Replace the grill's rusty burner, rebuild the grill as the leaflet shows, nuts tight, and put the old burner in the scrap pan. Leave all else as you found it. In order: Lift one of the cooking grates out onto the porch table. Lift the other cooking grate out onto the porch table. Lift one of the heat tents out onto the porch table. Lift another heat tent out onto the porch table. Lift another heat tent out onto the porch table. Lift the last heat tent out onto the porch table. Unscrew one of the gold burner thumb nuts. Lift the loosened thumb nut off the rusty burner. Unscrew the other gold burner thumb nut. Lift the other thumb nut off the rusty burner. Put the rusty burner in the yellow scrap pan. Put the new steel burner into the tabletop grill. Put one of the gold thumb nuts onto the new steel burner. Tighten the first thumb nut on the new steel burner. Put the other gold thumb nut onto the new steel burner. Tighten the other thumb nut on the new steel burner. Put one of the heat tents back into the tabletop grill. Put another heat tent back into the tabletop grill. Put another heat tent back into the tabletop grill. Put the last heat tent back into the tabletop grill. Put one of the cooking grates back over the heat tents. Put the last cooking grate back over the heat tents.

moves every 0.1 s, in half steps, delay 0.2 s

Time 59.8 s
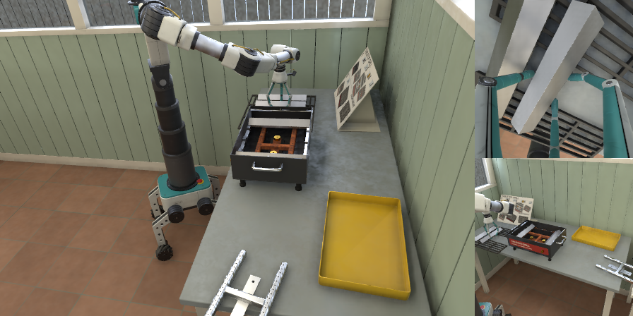C535 R540722686499600501477501403072t500449699i532520699m468521699e498629610

Rt500501500m494502500
Rt500503500
Rt500504500
hold
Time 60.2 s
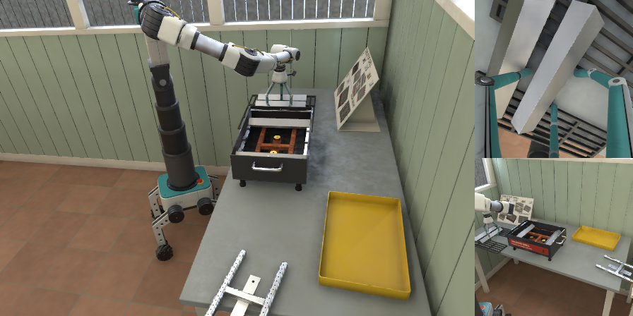C535 R540722687499600501477501403095t500443699i545526699m454527699e498629610

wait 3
R496494501
R496484501
R498470500
R498448500
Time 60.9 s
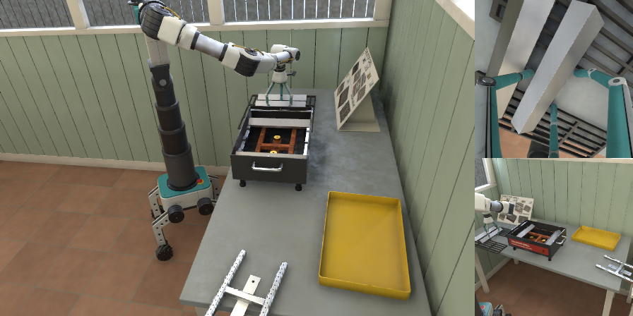C535 R540722686499600501477501403092t500447699i545526699m454526699e498629610

R498424500500502500500
R498388498500512500500
R497360494500530500500
R496340489502562500500
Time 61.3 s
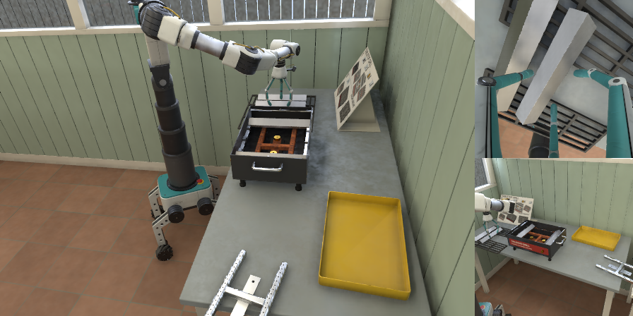C535 R540714686500600501477501403092t500447699i545526699m454526699e499626608

R494336479504592501500
R491344463504618501500
R490358445505632503500
R488388419505638505500
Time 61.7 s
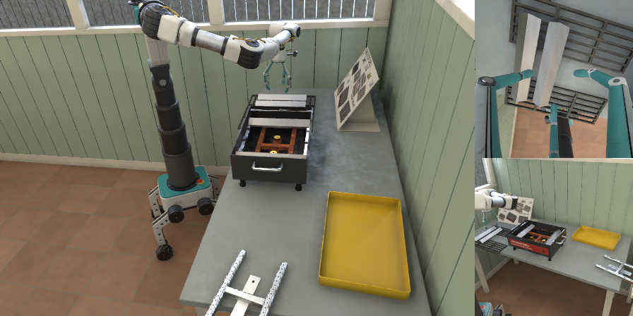C535 R539690685501600503447503415092t500447699i545526699m454526699e501618603

R486416397505640505500
R482450375505640507500
R480472365508642509500
R479488359508642509500
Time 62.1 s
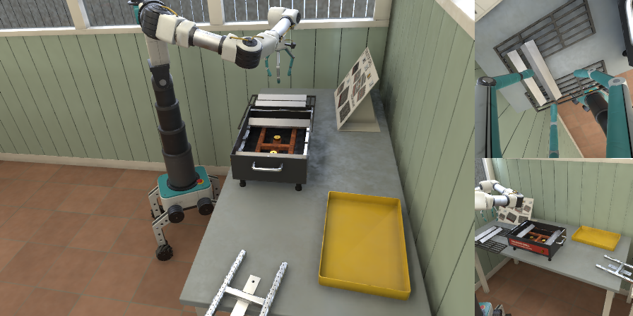C535 R538673672502600505404503472092t500447699i545526699m454526699e500613591

R481494357508642511500
R479496358506640511500
R480498355506640513500
R478498356506640513500
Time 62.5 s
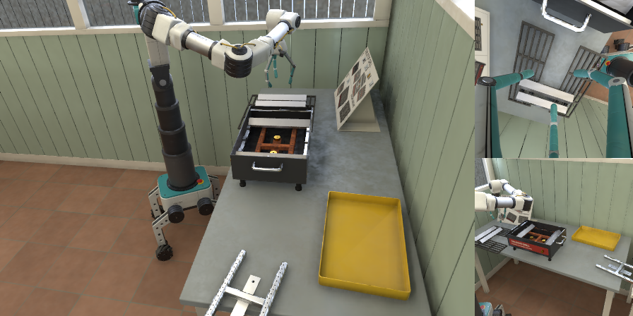C535 R536671650502600509411498546092t500447699i545526699m454526699e491613571

R478498356509640515500
R477498350509636515500
R478500343509626515500
R480510351506598511500
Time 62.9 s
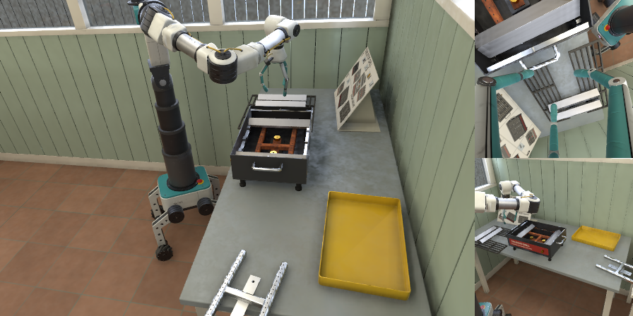C535 R533671628503599511466490594092t500447699i545526699m454526699e478610553

R481522369503566508500
R486536409501536504500
R491544447
R496536476
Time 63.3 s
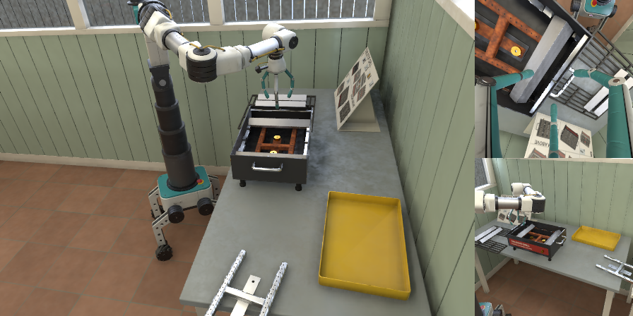C535 R530674606503599513517486598092t500447699i545526699m454526699e462601539

hold
R498506498500500500500
hold
hold
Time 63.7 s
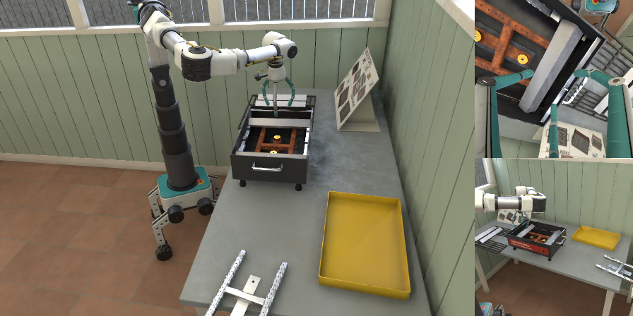C535 R530679601503599513522487597092t500447699i545526699m454526699e458599536

hold
R502514502
R506532499
R506556499
R504572499
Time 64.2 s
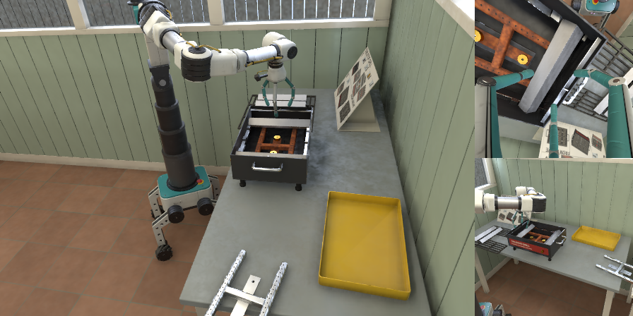C535 R530679601503599513522486597092t500447699i545526699m454526699e458599536

R502574500
R498566502
R498550502
R496536503
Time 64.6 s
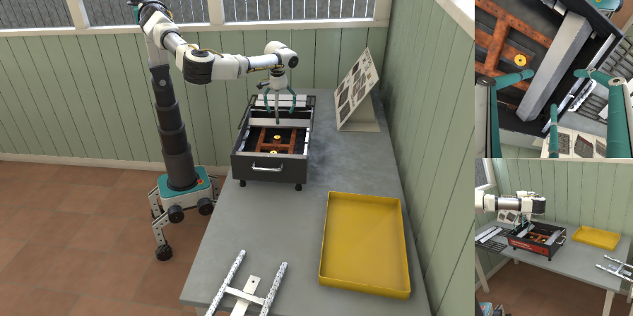C535 R531689600503599513522486597092t500447699i545526699m454526699e459603537

R497520505492500501500
R497508509484500503500
R499500508484500503500
Ri500501501
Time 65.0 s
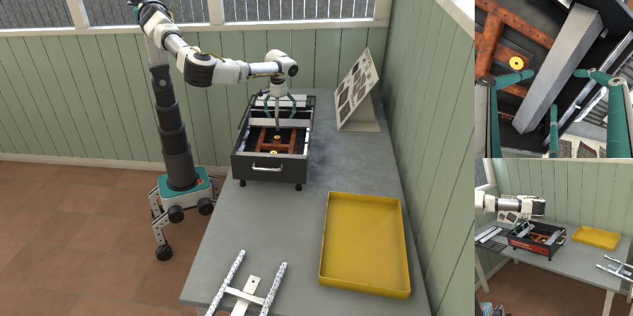C535 R531696600503599513522487597092t500447699i545526699m454526699e460606538

Rm500502501
Rt500503500i496501500m503500500
Rt500509500i491498500m508497500
Rt500512500i489496500m511495500
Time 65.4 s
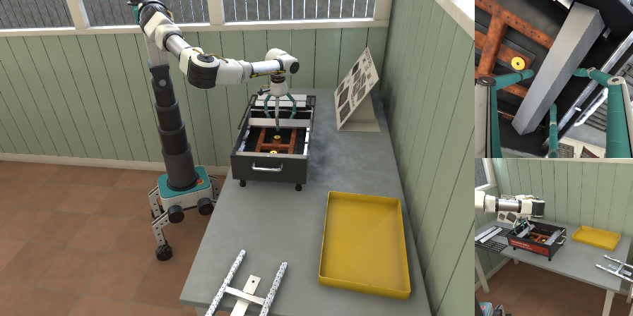C535 R531697600502600507522493597091t500447699i546524700m455524699e462607540

Rt500501500i498501500m502501500
Rt500506499i494496499m506496499
Rt500513498i487491497m513491497
Rt500518497i482488496m518488496
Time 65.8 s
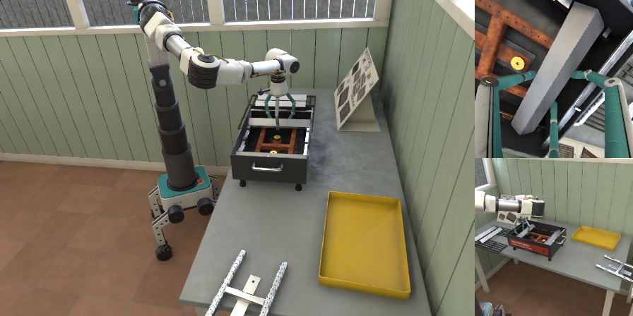C535 R531697600501600506522494597079t500453699i539522700m461523700e462608540

Rt500519497i486488497m514488497
Rt500523497i487486498m512486498
Rt500521498i490485498m510485498
Rt500521497
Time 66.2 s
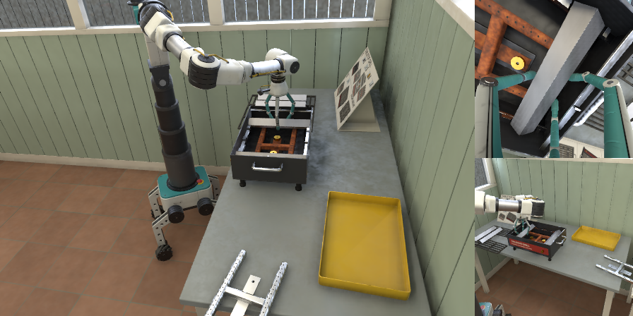C535 R531697601502600506522494597068t500453699i532521699m469521699e462608540

Ri484489496m516488496
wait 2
Ri490488497m510488497
Ri492487497m507487497
hold
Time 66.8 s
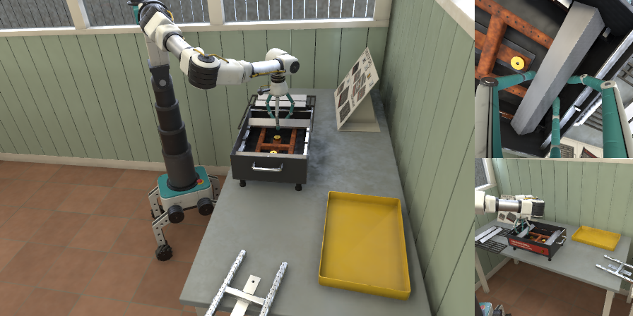C535 R531697600502600506522494597062t500453699i526520698m475520698e462608540

R499494504
R499480504i493486497m507486497
R498462502
R496432503
R497408505i494486497m506486497
R497390507
R499380516
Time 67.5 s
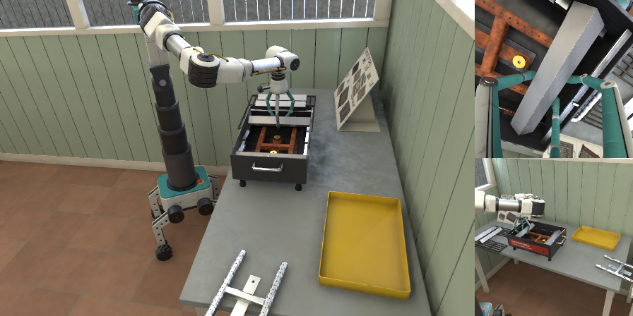C535 R531693601502600506522494597062t500453699i526520698m475520698e462606540

R500392545i494485497m505485497
R504410581
R508440625
R511464654i490489497m510489497
